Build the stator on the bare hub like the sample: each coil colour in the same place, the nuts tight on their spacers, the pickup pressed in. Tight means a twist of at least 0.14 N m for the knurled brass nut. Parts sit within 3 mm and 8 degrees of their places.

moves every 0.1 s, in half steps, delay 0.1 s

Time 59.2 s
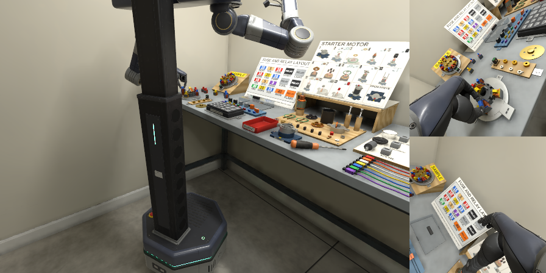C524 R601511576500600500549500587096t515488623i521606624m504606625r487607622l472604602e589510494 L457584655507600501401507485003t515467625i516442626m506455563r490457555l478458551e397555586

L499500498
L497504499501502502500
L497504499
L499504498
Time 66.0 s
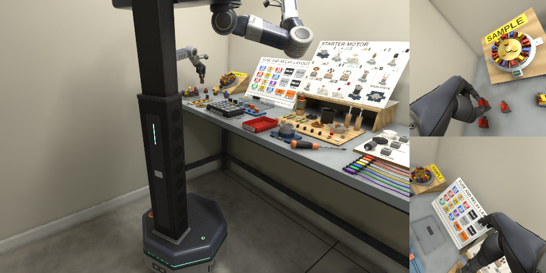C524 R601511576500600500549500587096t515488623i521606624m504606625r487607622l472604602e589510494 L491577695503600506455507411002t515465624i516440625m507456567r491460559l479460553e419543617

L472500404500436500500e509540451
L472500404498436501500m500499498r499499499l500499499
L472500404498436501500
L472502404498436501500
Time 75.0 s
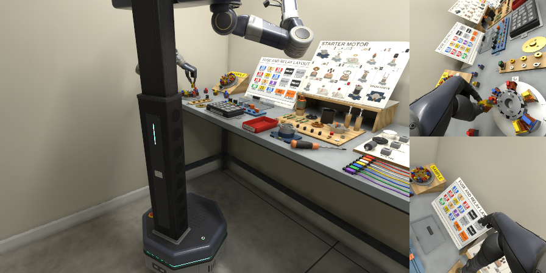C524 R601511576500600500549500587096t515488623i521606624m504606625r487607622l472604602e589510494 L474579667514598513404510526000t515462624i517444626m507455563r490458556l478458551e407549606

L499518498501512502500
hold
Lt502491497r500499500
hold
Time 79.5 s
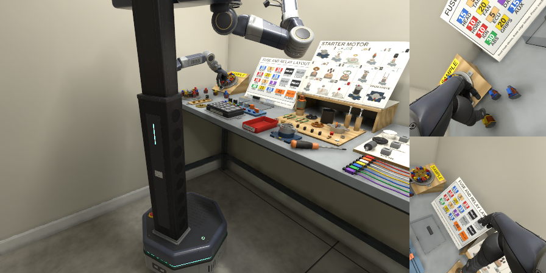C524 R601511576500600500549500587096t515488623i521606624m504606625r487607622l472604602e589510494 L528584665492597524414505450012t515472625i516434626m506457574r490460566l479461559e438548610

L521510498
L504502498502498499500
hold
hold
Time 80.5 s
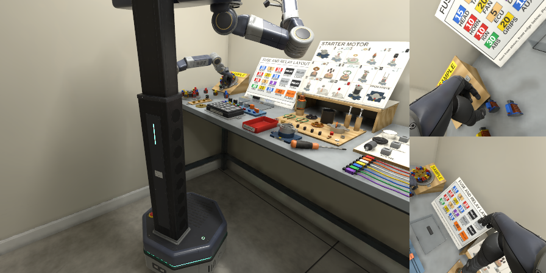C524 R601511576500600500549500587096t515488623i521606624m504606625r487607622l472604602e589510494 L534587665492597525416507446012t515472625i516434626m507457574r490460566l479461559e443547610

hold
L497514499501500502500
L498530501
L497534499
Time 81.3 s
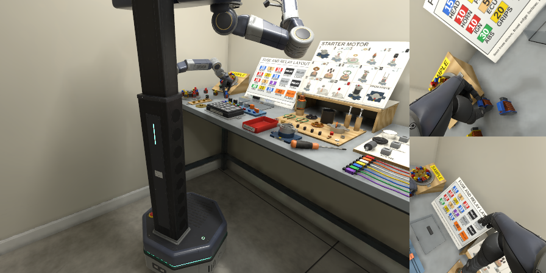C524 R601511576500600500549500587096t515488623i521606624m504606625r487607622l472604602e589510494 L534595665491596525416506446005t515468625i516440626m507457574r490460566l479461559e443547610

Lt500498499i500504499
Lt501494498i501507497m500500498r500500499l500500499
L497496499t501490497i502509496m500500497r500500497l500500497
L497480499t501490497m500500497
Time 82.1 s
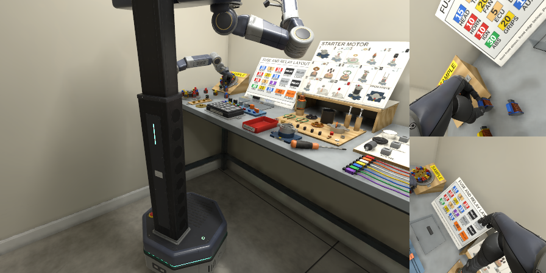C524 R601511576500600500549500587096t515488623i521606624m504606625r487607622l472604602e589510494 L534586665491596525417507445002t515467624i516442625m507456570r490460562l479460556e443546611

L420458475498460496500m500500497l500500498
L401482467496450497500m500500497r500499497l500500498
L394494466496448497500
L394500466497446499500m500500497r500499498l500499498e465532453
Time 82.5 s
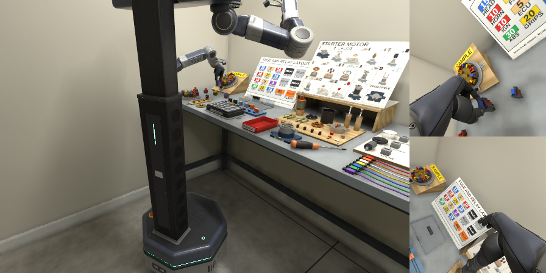C524 R601511576500600500549500587096t515488623i521606624m504606625r487607622l472604602e589510494 L516575659487597520437508422002t515467624i516442625m507456566r490459558l479460553e437552606

L394502468498446501500
L394502468499446503500
L395502465500446504500m500499499r499499499l500499499
L394500463501446506500
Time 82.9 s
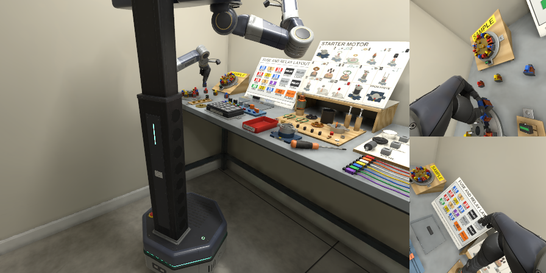C524 R601511576500600500549500587096t515488623i521606624m504606625r487607622l472604602e589510494 L493575652480597513473507404002t515467624i516442625m507456564r490459557l478459551e430558594

L396504467501448506500
L414518471500456504500
L436534478500468504500
L463540489500482504500
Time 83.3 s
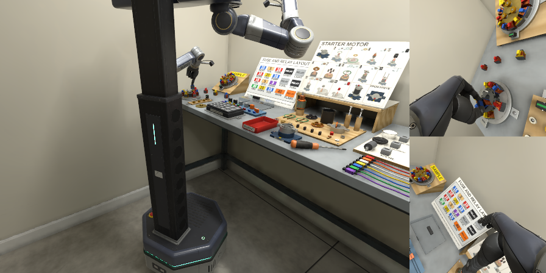C524 R601511576500600500549500587096t515488623i521606624m504606625r487607622l472604602e589510494 L474577645475597505508508401003t515467624i516442625m507455563r490458556l478458551e426563583

L487538496
L497522499
hold
hold
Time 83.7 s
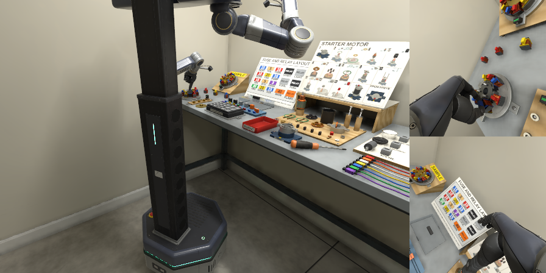C524 R601511576500600500549500587096t515488623i521606624m504606625r487607622l472604602e589510494 L471584644473596504513507401003t515467624i516442625m507455563r490458556l478458551e425564577

hold
hold
L497500499
hold
L499504498
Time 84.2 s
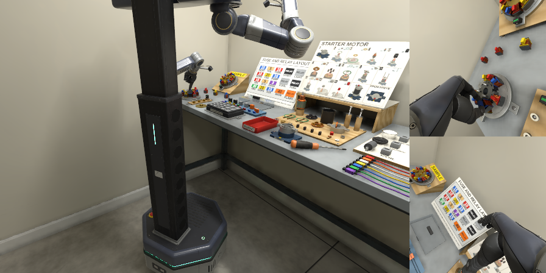C524 R601511576500600500549500587096t515488623i521606624m504606625r487607622l472604602e589510494 L471584644473596504513508401003t515467624i516442625m507455563r490458556l478458551e425564577

L499506498
L499506498
L497506499
L497506499
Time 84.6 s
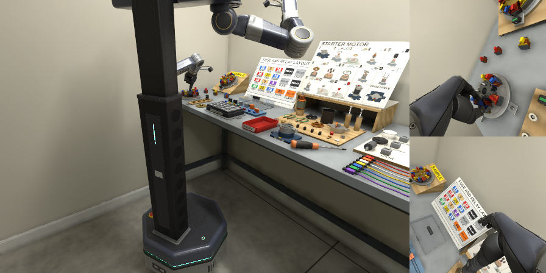C524 R601511576500600500549500587096t515488623i521606624m504606625r487607622l472604602e589510494 L471585644473596504513508401003t515467624i516442625m507455563r490458556l478458551e425564576

L497506499
L497508499
L497510499
L497510499
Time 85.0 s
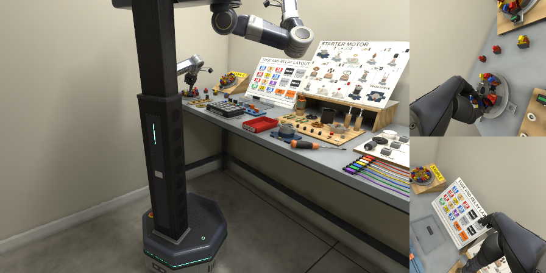C524 R601511576500600500549500587096t515488623i521606624m504606625r487607622l472604602e589510494 L471587644473596504513508401003t515467624i516442625m507455563r490458556l478458551e425564575

L497510499
L497510499
L497510499
L497510499
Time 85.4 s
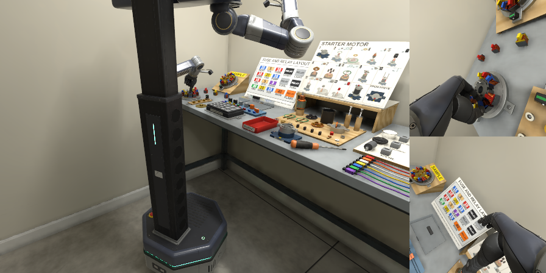C524 R601511576500600500549500587096t515488623i521606624m504606625r487607622l472604602e589510494 L471590644473596504513508401003t515467624i516442625m507455563r490458556l478458551e425564574

L497506499
L497502499
hold
hold
Lt501492498i501507498r500499499
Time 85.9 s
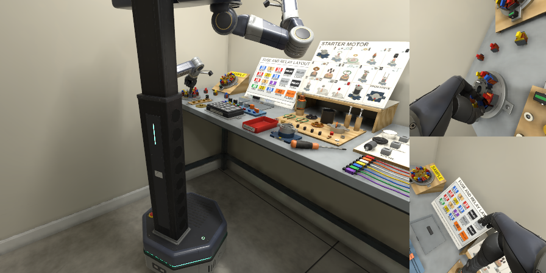C524 R601511576500600500549500587096t515488623i521606624m504606625r487607622l472604602e589510494 L471591644473596504513508401003t515467624i516442625m507455563r490458556l478458551e425564573

Lt500497499i500503499r500499500
Lt500501500i500499500r500501500
Lt500502500i500498500r500501500
Lt500503500i500497500
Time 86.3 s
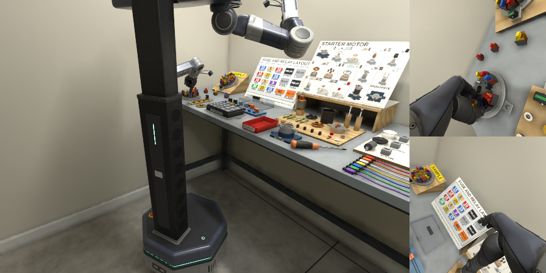C524 R601511576500600500549500587096t515488623i521606624m504606625r487607622l472604602e589510494 L471591644473596504513508401005t515468624i516441626m507455563r490458556l478458551e425564573

hold
Li499497500m500500501r500500501l500500501
Lt501500500i499497500m500500502l500501501
L497500499t500499500i499497500r500500502
Li499497500r500500501
Li499496500
L497500499
Li499498500m499501509r500501507l501502507
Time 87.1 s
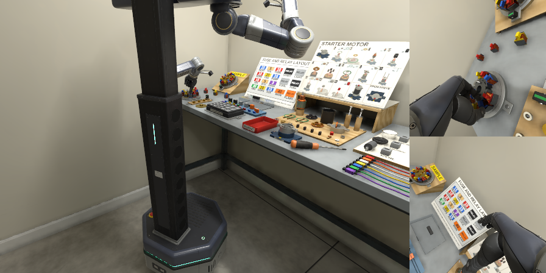C524 R601511576500600500549500587096t515488623i521606624m504606625r487607622l472604602e589510494 L471591644473596504513508401008t515469624i515438625m507455565r490459558l478459552e425564573

L497488499t500496499i500502500r500501508
L497472499t501492498i501507498m500501503r500500503l501501503
L516460501501498497500t501492498i501508498m500500497r500500497l501499498
L540454505503496492500t500503501i500498501m500500502r500500502l500500502e516488568
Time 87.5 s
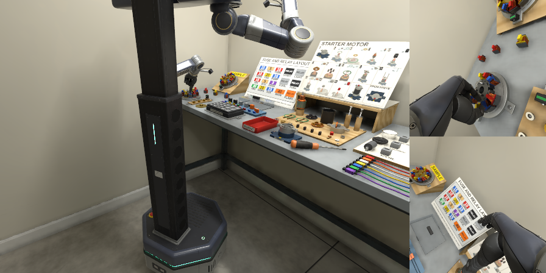C524 R601511576500600500549500587096t515488623i521606624m504606625r487607622l472604602e589510494 L472587644473596504513508401000t515464623i516442624m506457572r490459563l479461557e425564575

L566466507504494489500m500500502r500501503l500500502
L585486509503494487500r500500504
L596496508502494486500m500500502l500500501
L596498508504492485500
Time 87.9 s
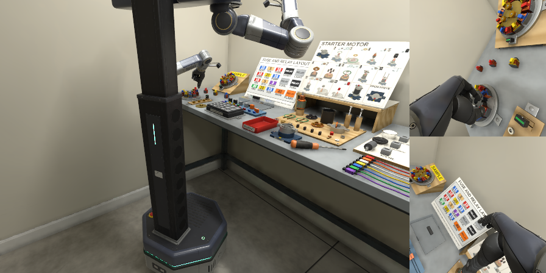C524 R601511576500600500549500587096t515488623i521606624m504606625r487607622l472604602e589510494 L486581645480598505517509402006t515468624i516438625m506457573r490460565l479461559e431560590

L596498508504492485500m500500501
L594498509502492486500
L592502510502494486500
L588508510502494486500
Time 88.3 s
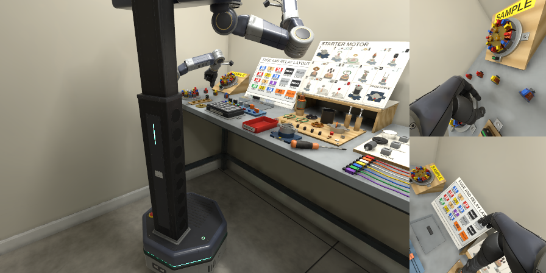C524 R601511576500600500549500587096t515488623i521606624m504606625r487607622l472604602e589510494 L511581648491599506525509404007t515469624i516438625m506457574r490460566l478461559e446553600

L582514508502496490500
L575518507501498493500
L559516506502498495500
L538510505502498495500
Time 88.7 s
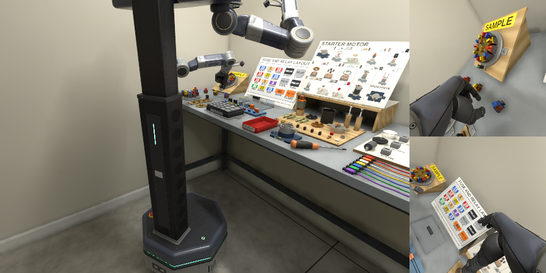C524 R601511576500600500549500587096t515488623i521606624m504606625r487607622l472604602e589510494 L528584649496600507528507404007t515469624i516438625m506457574r490460566l478461559e461546602

L519504502
hold
hold
hold
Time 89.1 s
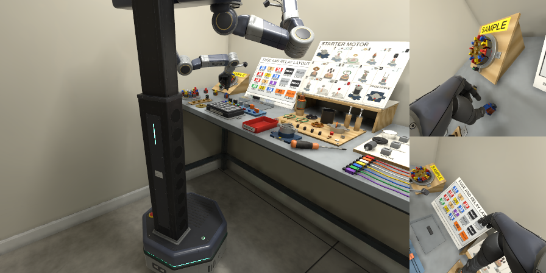C524 R601511576500600500549500587096t515488623i521606624m504606625r487607622l472604602e589510494 L534586650498600507530508405007t515469624i516438625m506457574r490460566l478461559e466542602

hold
L497500499
L497506499
L496520500498498501500
L496530502
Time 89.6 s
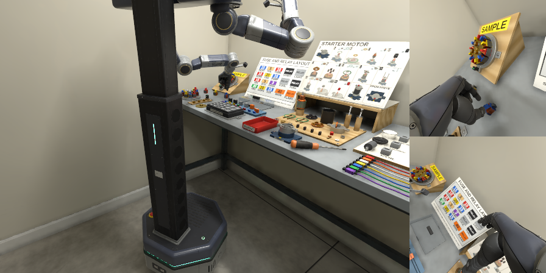C524 R601511576500600500549500587096t515488623i521606624m504606625r487607622l472604602e589510494 L534587650498600507530508405007t515469624i516438625m506457574r490460566l478461559e465543602

L496532502
L496526500t500495500i500505500
L497514499
L497502499500500500500t500495500i500506500
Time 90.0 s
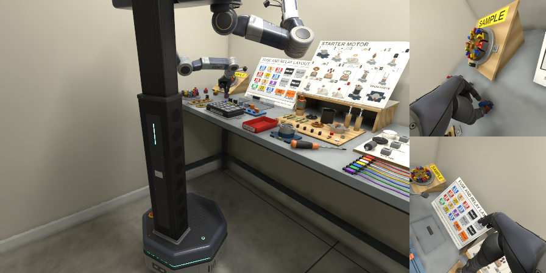C524 R601511576500600500549500587096t515488623i521606624m504606625r487607622l472604602e589510494 L533594650498600506530507405005t515468624i516439626m506457574r490460566l478461559e466543601

Lt500495500i501506500
Lt500495500i501506500
Lt500497499i501504499
Lt500493497i501508496m500500498r500500498l501500498
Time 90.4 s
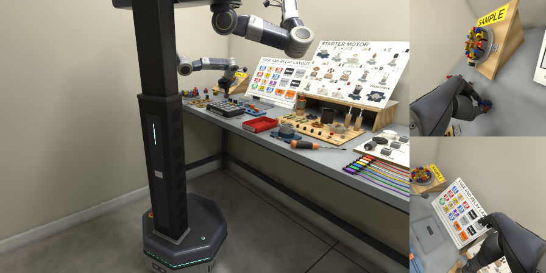C524 R601511576500600500549500587096t515488623i521606624m504606625r487607622l472604602e589510494 L533594650498600506530507405000t515464625i516444627m506457574r490460566l478461559e466543600

Lt501491497i501509496m500500497r500500497
L497492499t501489497i501509497m500500497l501500497
L497476499m500500497r500500497
L496452500i502510497m500500497r500500497l500500498e498490514
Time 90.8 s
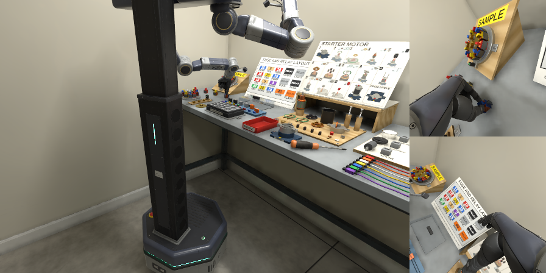C524 R601511576500600500549500587096t515488623i521606624m504606625r487607622l472604602e589510494 L533594650497600506530507405000t515463624i516444626m506457571r490460564l479461557e466543601

L494422501500502500500m500500497r500500497l500500498e497486521
L480416505500514500500
L449442514500536500500m500500497r500500497l500499498
L420472520498554501500
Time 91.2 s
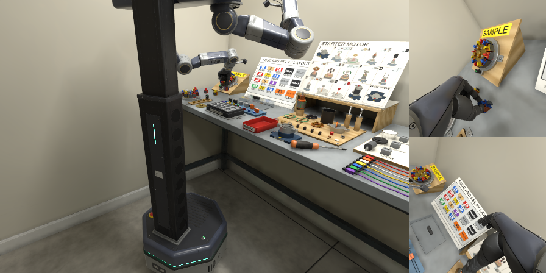C524 R601511576500600500549500587096t515488623i521606624m504606625r487607622l472604602e589510494 L532579651498600507526507404000t515462625i517444626m506457568r490460561l479461555e463542604

L409488523498564501500t502491497m500500497r500499497l500499498
L407496524500568500500
L408498521500568500500m500499498l500499498
L410498520500568500500m500499498r499499499e411528460
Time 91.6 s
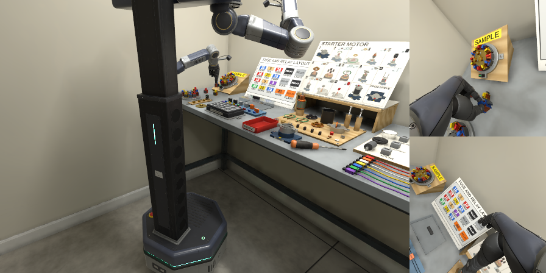C524 R601511576500600500549500587096t515488623i521606624m504606625r487607622l472604602e589510494 L514576656501600506480506402000t515463625i517444626m507457565r490459558l479459552e438554602

L411498524500568500500e425516466
L410500525500568500500e441508476
L408500526500568500500m500499499r500498499e449500492
L408498526500568500500
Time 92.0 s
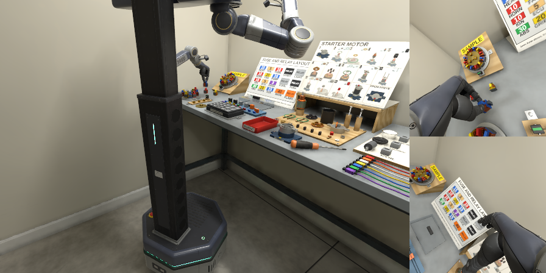C524 R601511576500600500549500587096t515488623i521606624m504606625r487607622l472604602e589510494 L494575661504600505434506425000t515463625i517445626m507455563r490458557l478459551e421559593

L408498526500568500500
L413502523499564498500
L427516519499556498500
L445528512500542500500
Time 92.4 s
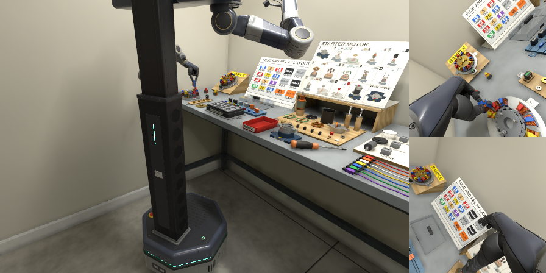C524 R601511576500600500549500587096t515488623i521606624m504606625r487607622l472604602e589510494 L475576667506600502406506466000t515463625i517445626m507454562r490457556l478459551e412555598

L473536504500522500500
L493532499
L501518497
hold
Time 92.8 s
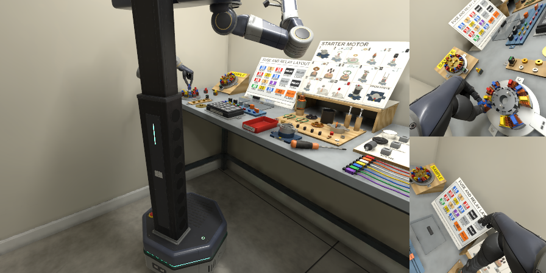C524 R601511576500600500549500587096t515488623i521606624m504606625r487607622l472604602e589510494 L468582669507600501401507485000t515463625i517445626m507454562r490457556l478459551e410554600

hold
hold
hold
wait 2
L499496498t503490497
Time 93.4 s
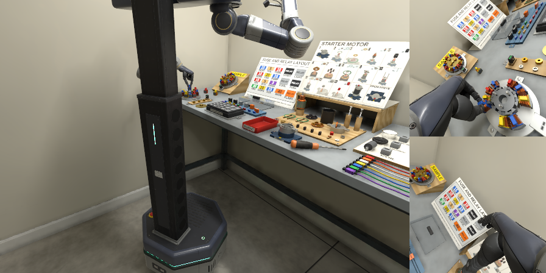C524 R601511576500600500549500587096t515488623i521606624m504606625r487607622l472604602e589510494 L468584669506600501401506485000t515463625i517445626m507454562r490457556l478459551e410554600

hold
hold
hold
L497500499
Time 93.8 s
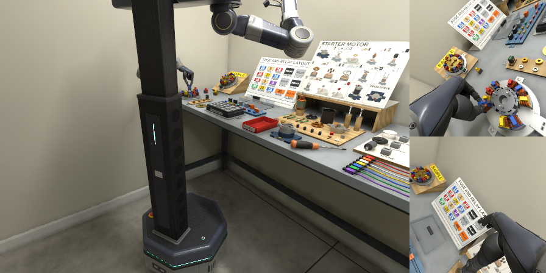C524 R601511576500600500549500587096t515488623i521606624m504606625r487607622l472604602e589510494 L468583669506600501401506485000t516463625i517445626m507454562r490457556l478459551e410554600

L497504499
L497506499
L499504498
L499504498
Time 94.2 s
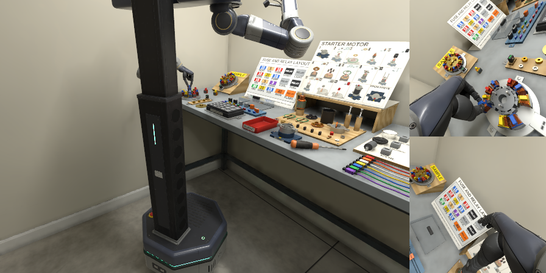C524 R601511576500600500549500587096t515488623i521606624m504606625r487607622l472604602e589510494 L468584669506600501401506485000t516463625i517445626m507454562r490457556l478459551e410554600

L499504498
L499506498
L497508499
L497510499
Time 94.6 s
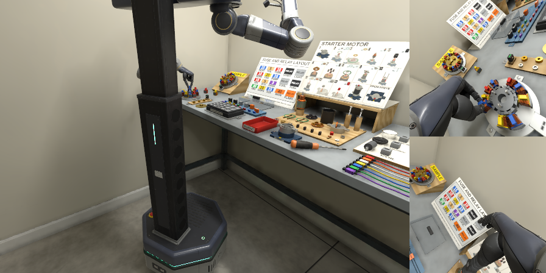C524 R601511576500600500549500587096t515488623i521606624m504606625r487607622l472604602e589510494 L468586669506600501401506485000t516463625i517445626m507454562r490457556l478459551e410554599

L499512498
L500514496
L498498496
hold
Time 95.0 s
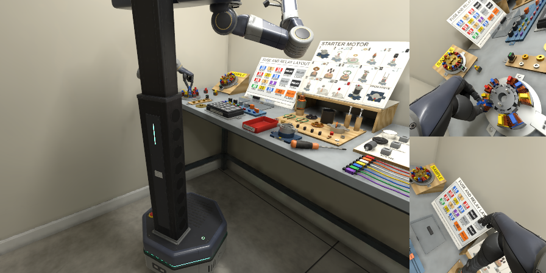C524 R601511576500600500549500587096t515488623i521606624m504606625r487607622l472604602e589510494 L468587670507600501401507485000t515462624i517444626m507454562r490457556l478459551e410554599

hold
L499498498
hold
hold
L499500498
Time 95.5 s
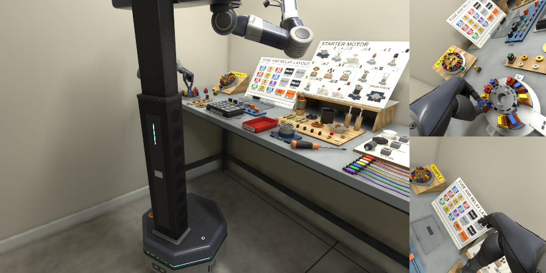C524 R601511576500600500549500587096t515488623i521606624m504606625r487607622l472604602e589510494 L468586669506600501401506485000t516463625i517444626m507454562r490457556l478459551e410554599

L499504498
L498508496
L498510496
L499512498
